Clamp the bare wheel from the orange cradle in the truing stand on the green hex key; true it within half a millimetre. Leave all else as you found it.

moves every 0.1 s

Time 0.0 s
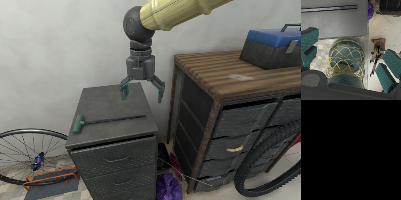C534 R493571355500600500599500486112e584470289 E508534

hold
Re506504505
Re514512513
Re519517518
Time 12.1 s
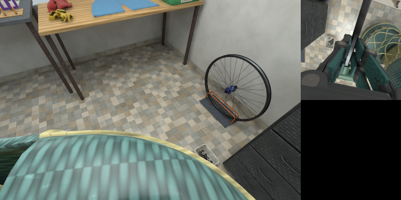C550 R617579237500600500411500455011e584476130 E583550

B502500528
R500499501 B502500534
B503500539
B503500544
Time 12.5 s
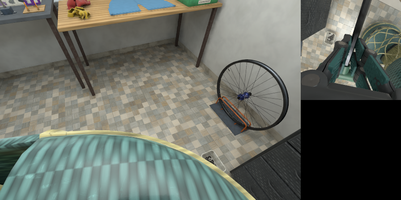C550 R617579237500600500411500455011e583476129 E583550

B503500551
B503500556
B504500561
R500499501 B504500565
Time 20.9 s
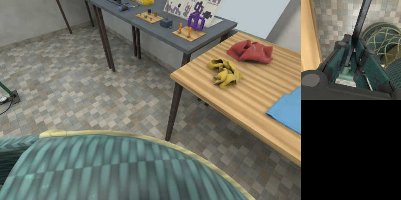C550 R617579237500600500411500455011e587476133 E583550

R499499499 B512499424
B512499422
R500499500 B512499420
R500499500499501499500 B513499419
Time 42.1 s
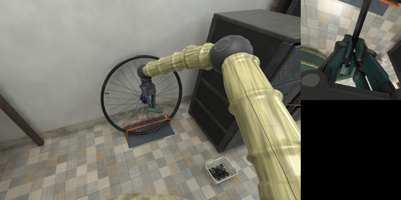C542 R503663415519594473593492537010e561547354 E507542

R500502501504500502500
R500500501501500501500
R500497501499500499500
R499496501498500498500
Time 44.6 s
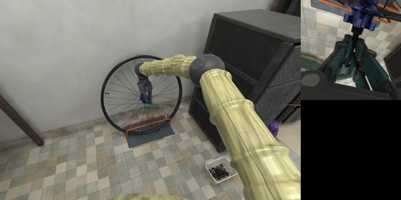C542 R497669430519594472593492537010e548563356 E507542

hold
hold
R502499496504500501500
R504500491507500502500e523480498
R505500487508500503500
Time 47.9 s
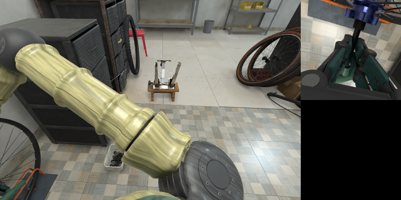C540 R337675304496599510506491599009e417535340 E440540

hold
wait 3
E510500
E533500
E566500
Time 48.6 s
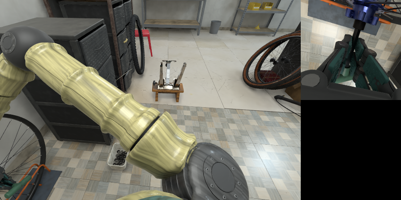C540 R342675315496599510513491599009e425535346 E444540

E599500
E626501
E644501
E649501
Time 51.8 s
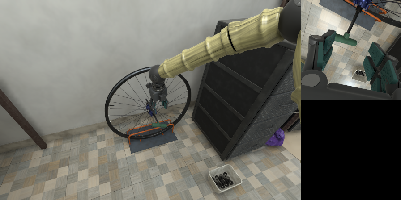C540 R513639399505600508586491550066e587512334 E508540

R498464505497483500500e515497494
R496469510497482500500e511503498
R496469512497481500500
R496470512497481500500
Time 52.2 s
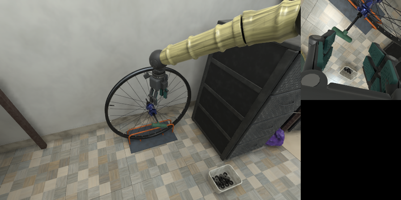C540 R511624403504600505570494571066e592511332 E508540

R496471512497481500500
R496470512497482501500e504505502
R495470512497482501500e503506503
R496471512497481500500e500505503
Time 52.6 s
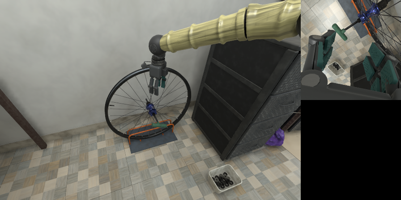C540 R510611408502600501548498588066e594513332 E508540

R496471512498481500500e498503503
R496470512498482501500e497503503
R496470512498482501500e495502503
R495471512497482500500e492502503
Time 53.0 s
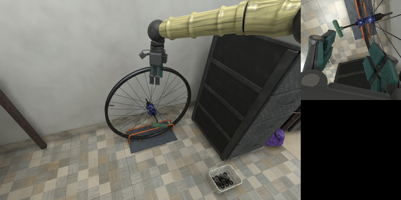C540 R508598413501600498522502598066e593514333 E508540

R495471512497482500500e490503505
R494476517498481500500
R493482524499481500500
R489492534499482500500
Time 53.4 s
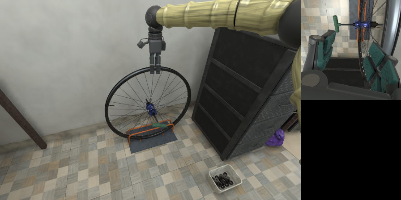C540 R505588421501600495494505600066e586517337 E508540

R486501541500483500500e463524521
R486507541500485500500e462527520
R488507535501488500500e465522516
R492504523501492499500e476514509
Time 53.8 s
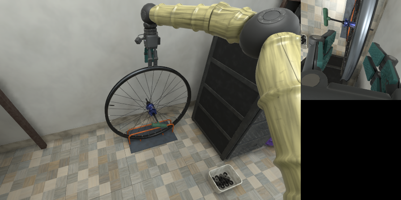C540 R500589437502600494472507596066e571527344 E508540

R496502509501497499500
hold
hold
R501514499501500501500
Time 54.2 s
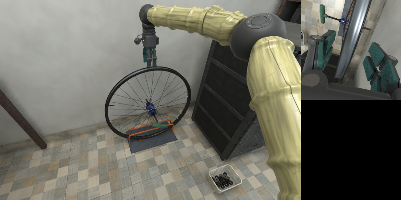C540 R499589440503600494469506595066e568528345 E508540

R501527498502500502500
R502532497
R501526498
R500520499e504510503
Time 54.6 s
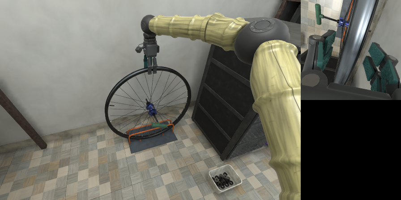C540 R500601439501600496469504595066e572531346 E508540

R500516499e503509503
R500512499e503506501
R500508499
hold
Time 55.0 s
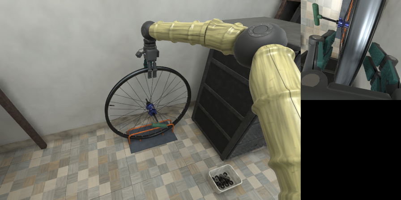C540 R500607438501600496469504595066e573534347 E508540

R500501500
hold
hold
R500500500500500500460
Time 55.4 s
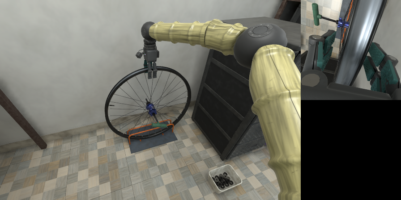C540 R500607438501600496469504595066e573534347 E508540

R500500500500500500460
R500500500500500500460
R500499500500500500462
hold
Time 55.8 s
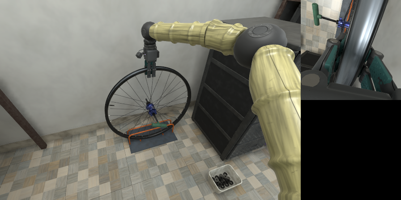C540 R500607438501600496469504595029e573534347 E508540

hold
hold
hold
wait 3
R499498500
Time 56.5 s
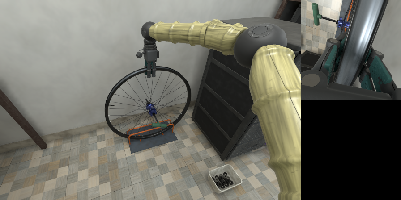C540 R500607438501600496468504595029e573534347 E508540

hold
hold
hold
R500492499
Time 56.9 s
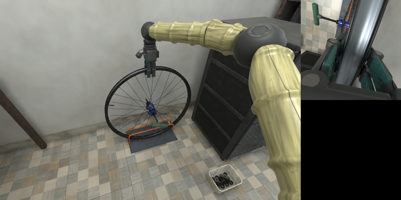C540 R500607438502600496468504595029e573534347 E508540

R500485499
R500474500
R500467500501500500500
R500459499e499486495
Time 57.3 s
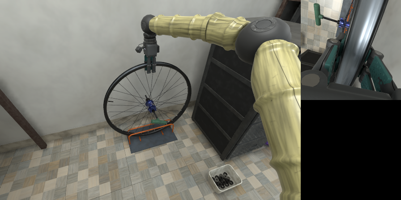C540 R500598438501600496468504595029e572531346 E508540

R500455499502501500500e500485494
R500451500e497483493
R500452500501500501500e496481491
R500452500501500501500
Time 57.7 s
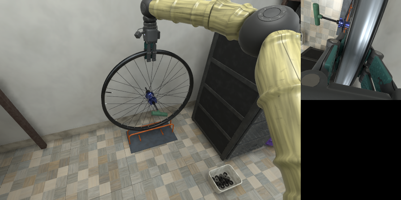C540 R500580438501600497468503595029e571524343 E508540

R500452498502501501500
R500451497
R500453494502500500500
R498459483e504482489
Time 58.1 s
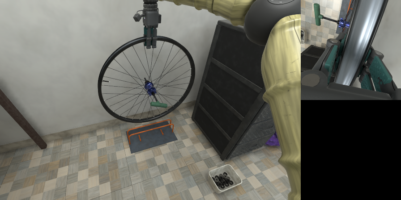C540 R500561437500600500469500595029e569515339 E508540

R496467471e514481487
R495477462
R494485457
R493490456
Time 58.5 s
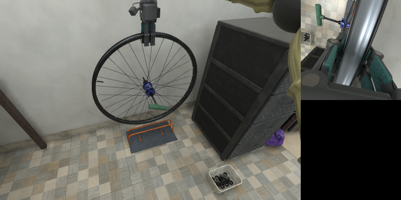C540 R497555420500600501470500595029e577507332 E508540

R494491457e522485484
R493490456
R494490457
R494490456
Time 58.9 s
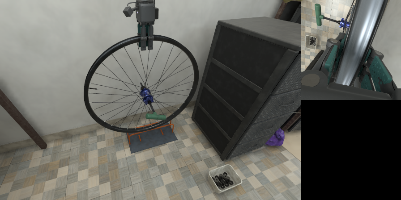C540 R495552402500600500470500595029e586499325 E508540

R494490456e515487484
R494490456e514489485
R493490457
R493490457
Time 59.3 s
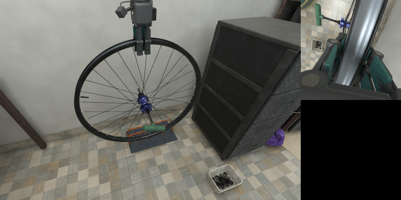C540 R492550383500600500470500595029e592493318 E508540

R493490457500499500500e510488485
R494490456
R494490456
R493490456
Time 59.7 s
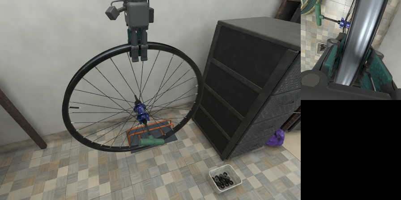C540 R489548364500600501470499595029e597488311 E508540

R493491458e505490486
R494491462
R495492466
R495491470
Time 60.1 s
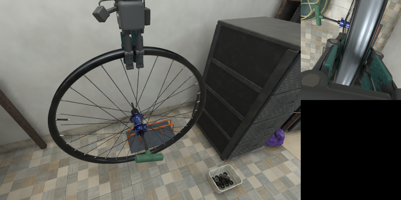C540 R487546348500600500470500595029e599483304 E508540

R496492476
R498494483
R498495488e501499498
R499495493e501500501
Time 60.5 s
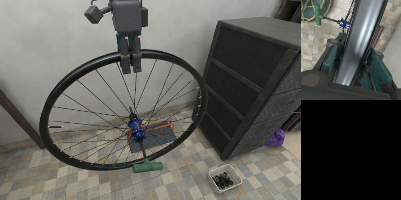C540 R486545341500600500469500595029e599481301 E508540

hold
hold
hold
hold
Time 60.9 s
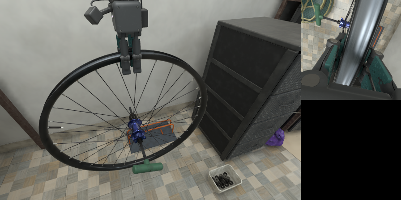C540 R486545341500600500469500595029e600481302 E508540

hold
B500500499
B500500495
B501500490
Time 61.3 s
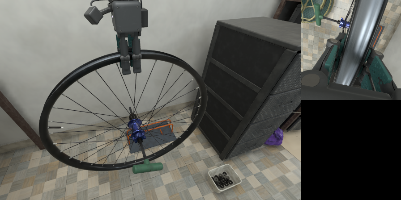C540 R486545341500600500469500595029e599481302 E508540

B501500484
B502500478
B502500473
B502500468
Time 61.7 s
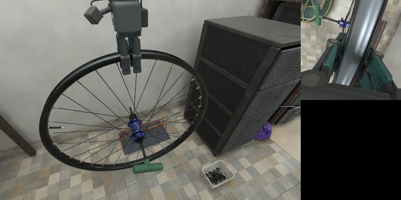C540 R486545341500600500469500595029e599481303 E508540

B502500463
R501495499 B503500458
B503500453
B504500449
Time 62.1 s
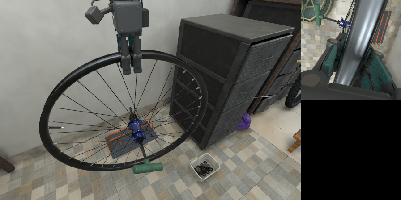C540 R486545341500600500469500595029e598481303 E508540

B504500444
R500496500 B504500440
B504500436
B505500432
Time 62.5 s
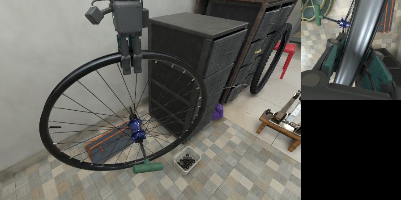C540 R486545341500600500469500595029e598481304 E508540

B505500429
B505500427
R500495499 B505500423
B505500420
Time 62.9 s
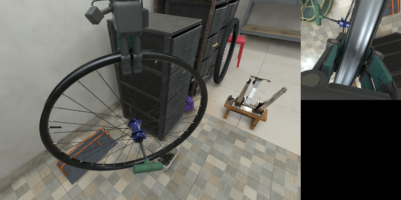C540 R486545341500600500469500595029e597481304 E508540

B505500418
B506499417
B506499415
B506499414
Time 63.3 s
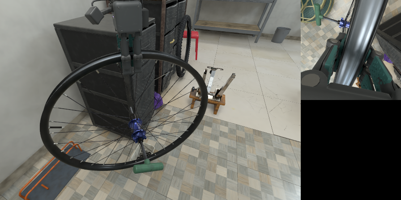C540 R486545341500600500469500595029e597481304 E508540

B506499414
B506499412
B506499412
B506499413
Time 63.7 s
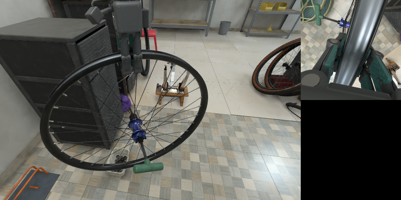C540 R486545341500600500469500595029e597481304 E508540

B506499414
B506499414
B505499416
B505499418
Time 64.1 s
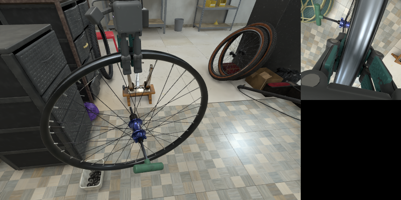C540 R486545341500600500469500595029e597481304 E508540

R500495499 B505499419
B505499422
B505499424
B505499428
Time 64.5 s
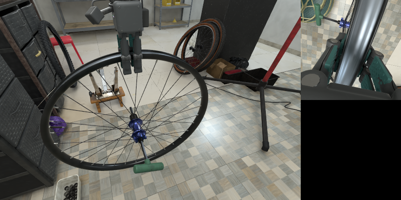C540 R487545341500600500469500595029e598481304 E508540

B505499430
B504499434
B504499438
B504499442
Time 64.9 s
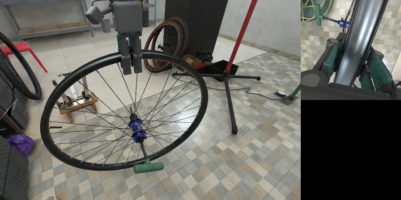C540 R487545341500600500469500595029e598481304 E508540

B503499446
R499496499 B503499450
B503499455
R499496500 B502499460
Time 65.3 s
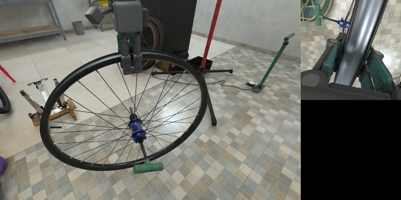C540 R486545341500600500469500595029e599481303 E508540

B502499465
B502499469
B501500475
B501500481
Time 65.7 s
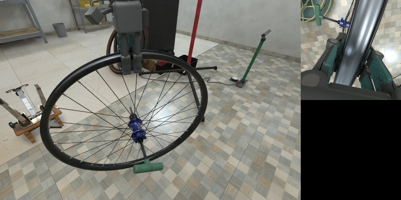C540 R486545341500600500469500595029e599481302 E508540

R499495499 B501500486
B500500491
B500500497
R499495499 B504500499
